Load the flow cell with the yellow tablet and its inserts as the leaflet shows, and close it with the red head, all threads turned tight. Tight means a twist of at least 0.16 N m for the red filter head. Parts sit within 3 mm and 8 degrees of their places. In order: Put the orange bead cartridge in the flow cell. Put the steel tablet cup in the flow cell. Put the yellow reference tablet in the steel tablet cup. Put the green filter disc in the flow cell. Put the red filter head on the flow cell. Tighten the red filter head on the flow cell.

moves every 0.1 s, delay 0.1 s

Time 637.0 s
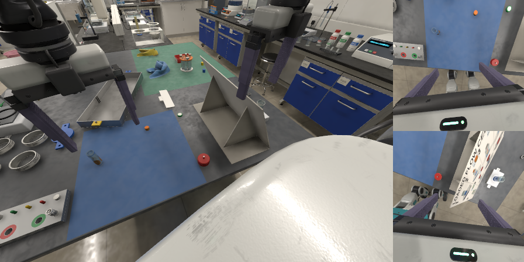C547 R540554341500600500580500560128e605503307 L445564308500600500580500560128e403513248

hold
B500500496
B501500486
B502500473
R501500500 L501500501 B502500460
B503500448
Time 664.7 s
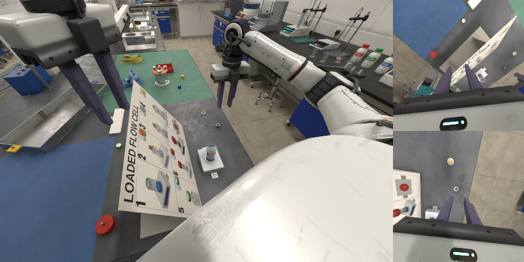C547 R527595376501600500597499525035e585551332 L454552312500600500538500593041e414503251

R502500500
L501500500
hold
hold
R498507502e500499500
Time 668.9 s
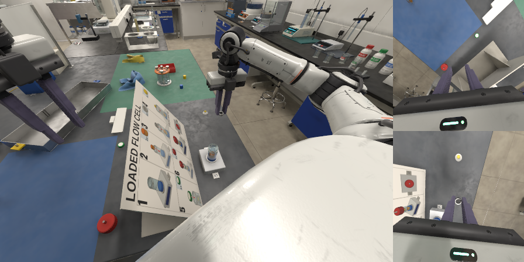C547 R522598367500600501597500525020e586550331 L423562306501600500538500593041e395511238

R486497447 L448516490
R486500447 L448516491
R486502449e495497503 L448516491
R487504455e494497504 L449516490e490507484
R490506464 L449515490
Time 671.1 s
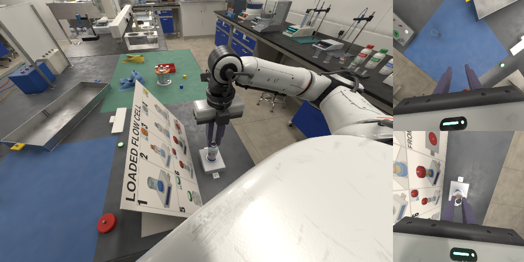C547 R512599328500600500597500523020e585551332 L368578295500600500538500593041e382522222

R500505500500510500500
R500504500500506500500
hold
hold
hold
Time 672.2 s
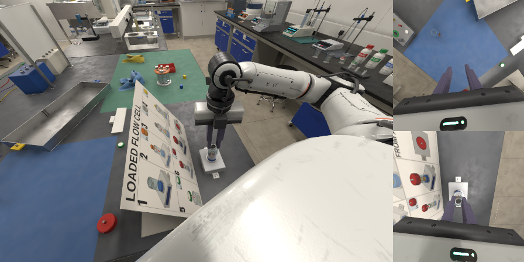C547 R512602328500600500600500507021e585552331 L368578295500600500538500593041e382522222

R500500500500491500500
hold
hold
R500500499500508500500
R500500499500515500500
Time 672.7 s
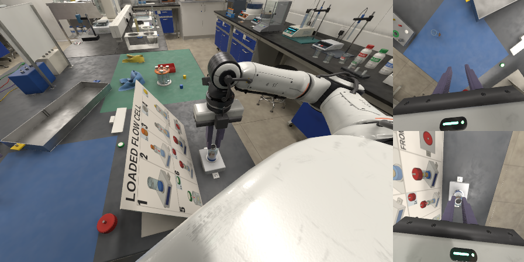C547 R512602328500600500598500519021e585552331 L368578295500600500538500593041e382522222

R500500500500510500500
R500500500500503500500
hold
R500500500
R500500500500501500500
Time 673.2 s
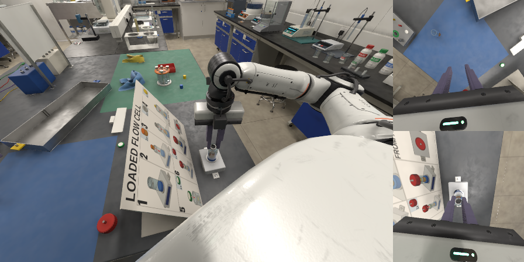C547 R512602328500600500600500505021e585552331 L368578295500600500538500593041e382522222

R500500501500505500500
R501500501500508500500
R501500500500506500500
hold
hold
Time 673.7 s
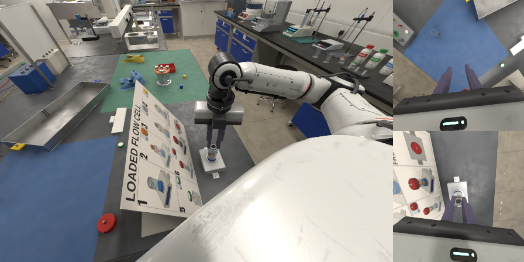C547 R512602328500600500600500496021e585552331 L368578295500600500538500593041e382522222

hold
R500500500500500500520
hold
hold
hold
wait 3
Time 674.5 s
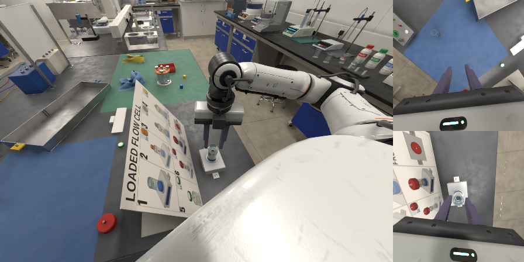C547 R512602328500600500600500496041e585552331 L368578295500600500538500593041e382522222

hold
R499492505500500500489
R499486512
R499489528
R498495544
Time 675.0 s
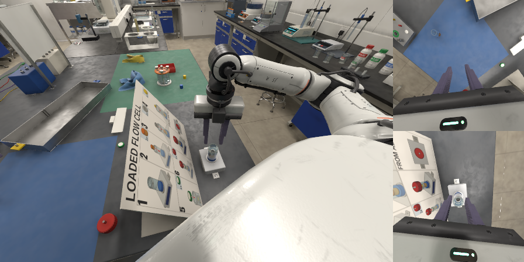C547 R512598332500600500600500496041e585551332 L368578295500600500538500593041e382522222

R498500552
R498502554
R498502555
R497502555
R497502556
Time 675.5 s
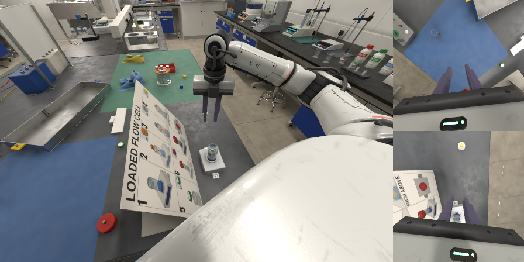C547 R511598361500600499600500496030e579551334 L368578295500600500538500593041e382522222

R497502555
R497503555
R497506555
R498516551
R498526545
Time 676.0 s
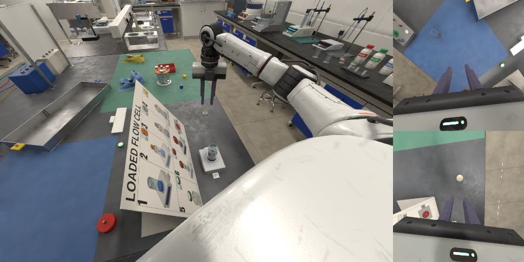C547 R509601390500600498600500496030e563549339 L368578295500600500538500593041e382522222

R498533532
R499536518
R500530509
R499520503
R499509501
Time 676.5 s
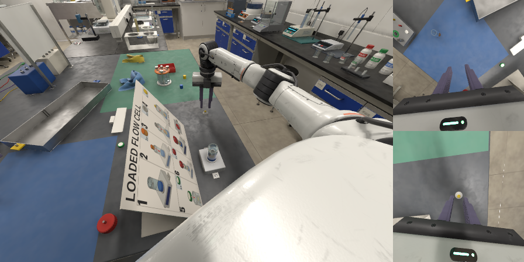C547 R509617402500600499600500496030e550552340 L368578295500600500538500593041e382522222

R500503500
hold
hold
R501507500
R501513500
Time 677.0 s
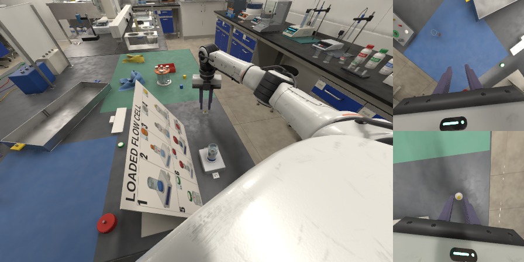C547 R509619402500600500600500496030e551553340 L368578295500600500538500593041e382522222

R501514501
R500510501
R500506500
hold
hold
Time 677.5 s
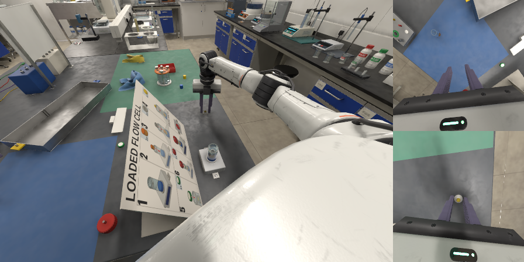C547 R509625402500600500600500496030e550555340 L368578295500600500538500593041e382522222

R500499500500500500480
hold
hold
hold
hold
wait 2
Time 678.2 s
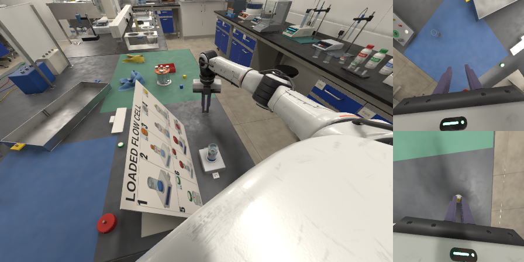C547 R509624402500600500600500496012e550555340 L368578295500600500538500593041e382522222

hold
R500491500
R500480499
R500466497
R501456492
R501455481
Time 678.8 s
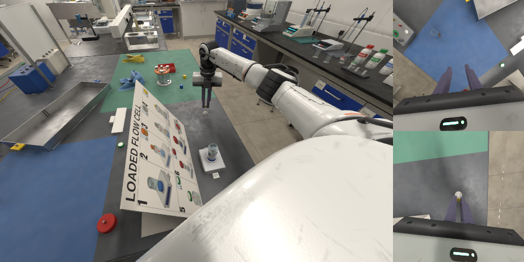C547 R509613401500600500600500496012e552552340 L368578295500600500538500593041e382522222

R501460470
R502471460 L500500500
R502483452
R502493448
R502498446e530498491
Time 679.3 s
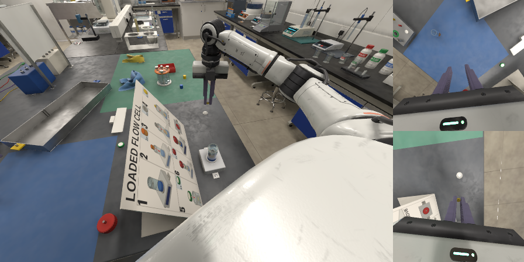C547 R510597381500600502600500496012e567549339 L368578295500600500538500593041e382522222

R502501445e528495491
R502501445e521499492
R501502446
R501501446
R501501446
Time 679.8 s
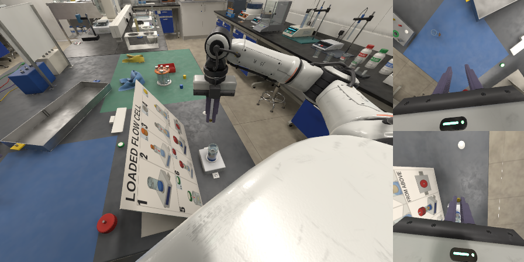C547 R511596352500600502600500496012e581548334 L368578295500600500538500593041e382522222

R501501449
R501504456
R501507465
R500509477
R500509489
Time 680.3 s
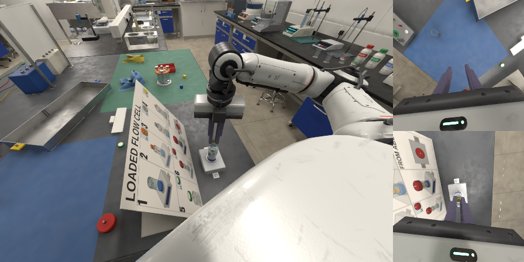C547 R512598328500600501600500496012e585548332 L368578295500600500538500593041e382522222

R500506496
hold
hold
hold
R499502501500500500496
R499504501500500500509
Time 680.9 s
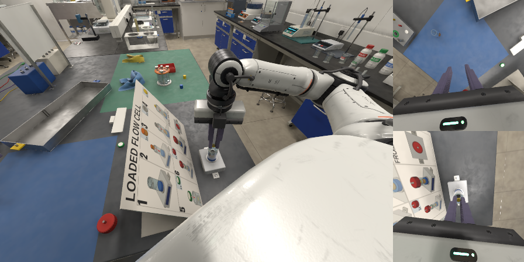C547 R512600327500600500600500496012e585549332 L368578295500600500538500593041e382522222

R500504500
R500503500
R500502500
hold
hold
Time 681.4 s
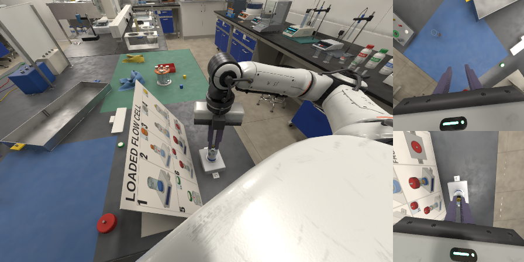C547 R512602327500600500600500496012e585550331 L368578295500600500538500593041e382522222

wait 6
R500500499500500500529
hold
hold
hold
hold
hold
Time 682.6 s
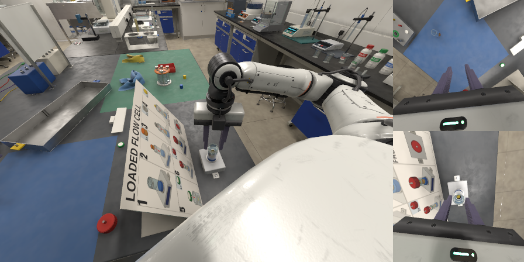C547 R512602327500600500600500496041e585550331 L368578295500600500538500593041e382522222

R500495500
R500486500
R500478500
R500474500
R501479500
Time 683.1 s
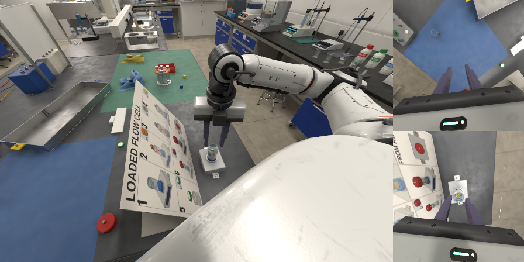C547 R512596327500600500600500496041e584548332 L368578295500600500538500593041e382522222

R500490501
R500498501
hold
hold
B500500496
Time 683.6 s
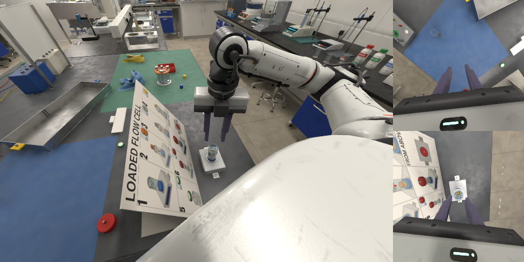C547 R512591327500600500600500496041e583547333 L368578295500600500538500593041e382522222

B500500485
B500500469
R501500500 L501500501 B500500454
L501500502 B500500443
R501500500 L501500501 B500500436
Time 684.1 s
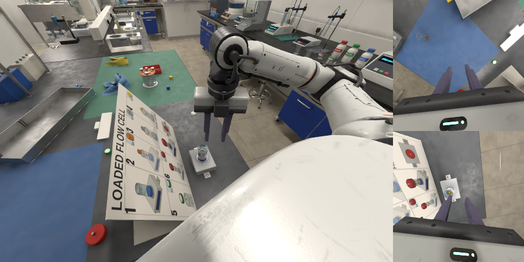C547 R512591327500600500600500496041e581547335 L368578295500600500538500593041e382522220

B500500432
L501500500 B500500433
B500500438
B500500447
L499500500 B500500459
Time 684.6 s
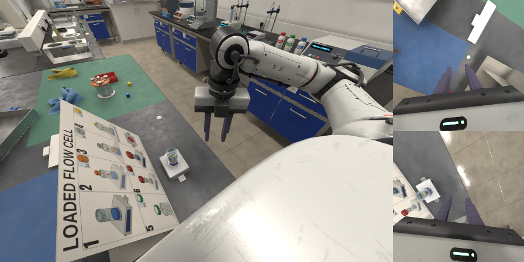C547 R512591327500600500600500496041e581547334 L369578296500600500538500593041e382522220

B500500474
L499500499
R499500500 L499500498
hold
hold
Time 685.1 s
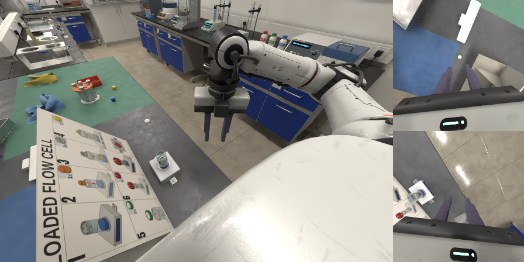C547 R512591327500600500600500496041e584547333 L368578295500600500538500593041e382522223

R500500500
hold
hold
R505499507 L500507501
R511497516 L500516501
R519495528 L500528502
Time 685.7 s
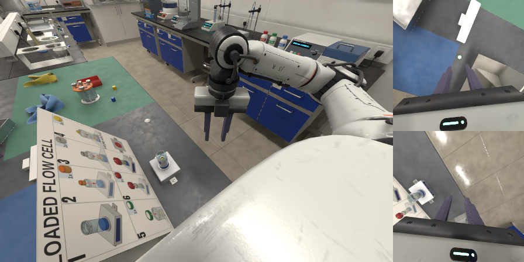C547 R513591328500600500600500496041e584546333 L368579296500600500538500593041e382522222

R525493537 L499537503
R528492542 L499543503
R528492542 L500546503
R526493538 L500546502
R523494533 L499544501
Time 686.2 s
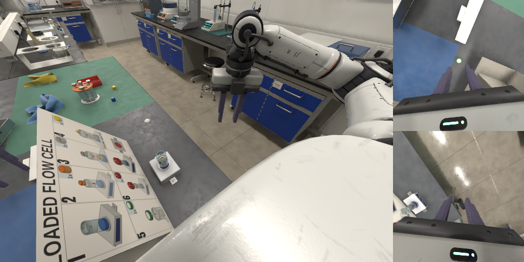C547 R526587348500600499600500496041e595542327 L368599297500600500538500593041e381532223

R516496524 L499538501
R509497515 L500531501
R504498507 L501522500
L500514500
L500506500
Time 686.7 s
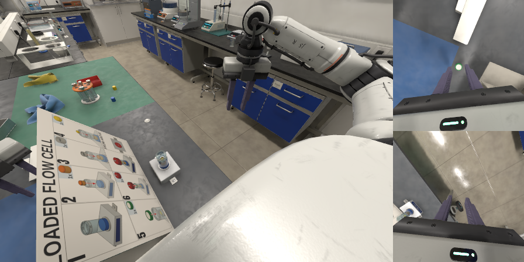C547 R534585359500600499600500496041e597541325 L368619297500600500538500593041e382541224

hold
L500500500
hold
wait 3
L499500499
hold
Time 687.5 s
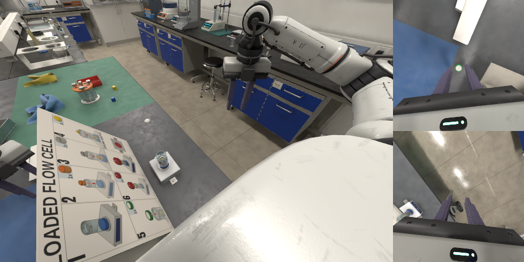C547 R534585359500600500600500496041e597541325 L368620297500600500538500593041e382541224

hold
hold
L500506501
L500511501
L500512501
L500510500
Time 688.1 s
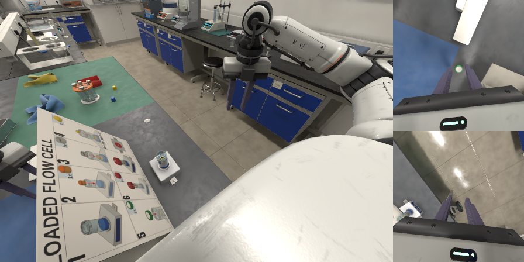C547 R534585359500600500600500496041e597541325 L368623297500600500538500593041e382543225

hold
L500501500
L500500500500500500480
hold
L500500500
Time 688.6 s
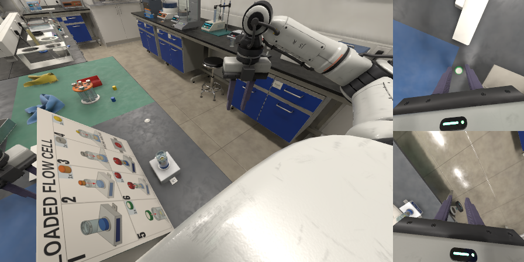C547 R534585359500600500600500496041e597541325 L368625297500600500538500593041e382544225

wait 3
L500500500500500500494
hold
hold
L500490500
L500478500
L503464501
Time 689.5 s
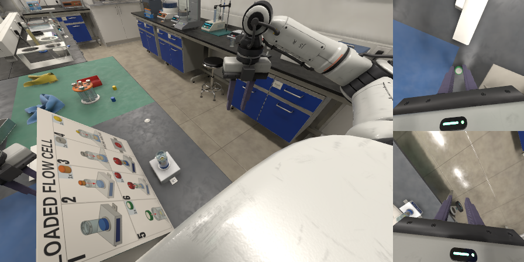C547 R534585359500600500600500496041e597541325 L368622297500600500538500592026e382543225

L506454500
L510448500
L514448501e501472499
L518449502e503472501
L521450502e504476502
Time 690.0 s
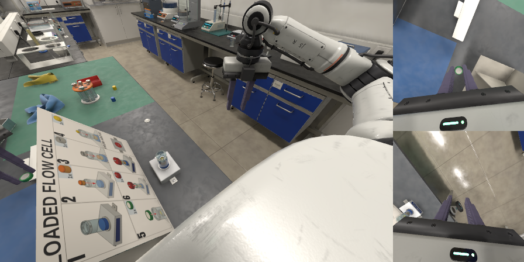C547 R534584359500600500600500496041e597541325 L373596298500600500538500593026e381531223

L523451502e505479503
L525452502
L527453503
L529454504
L533457504
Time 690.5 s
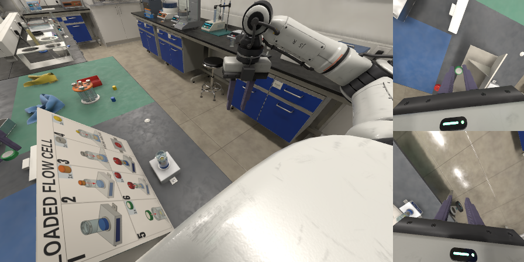C547 R534585359500600500600500496041e597541325 L387569299500600500538500593026e384518225

L537462505e515474510
L542469508e518473511
L546476510e519479515
L549488512
L551499514
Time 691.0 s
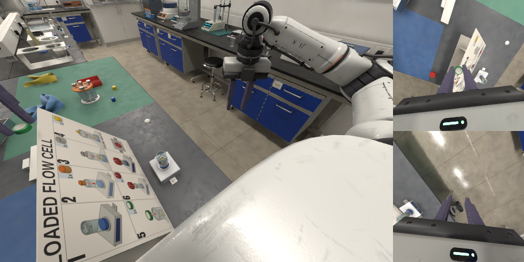C547 R534585359500600500600500496041e596541325 L410552303500600500538500593026e393506232

L551511515
L548519515
L546524515
R500500500 L545527515
L544529514
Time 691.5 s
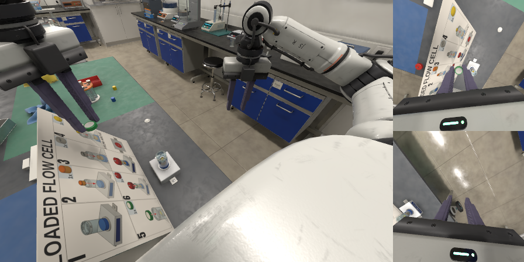C547 R534585359500600500600500496041e597541325 L437560311500600499538501593026e403506244

L543531513
L541533512e521510519
L538536511
L532540508
L525544505e510526513
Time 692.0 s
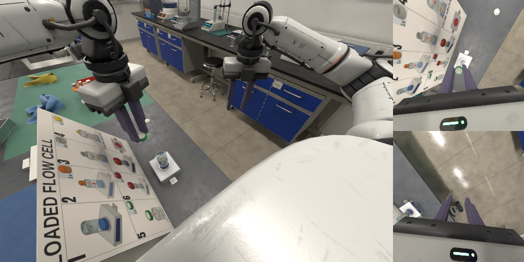C547 R534585359500600500600500496041e597541325 L459579318500600499538501593026e415513256

L517541503
L510535501
L504525500
L501516500
L500508500
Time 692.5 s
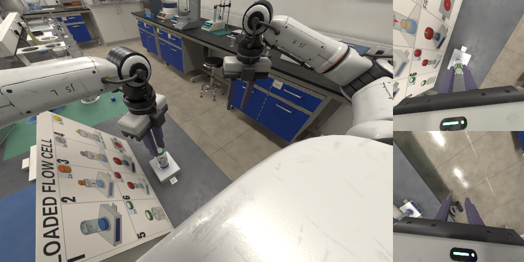C547 R534584359500600500600500496041e597541325 L466597319500600500538500593026e419523261

L500502500
hold
hold
L500502500500500500509
L500505500
L500506500
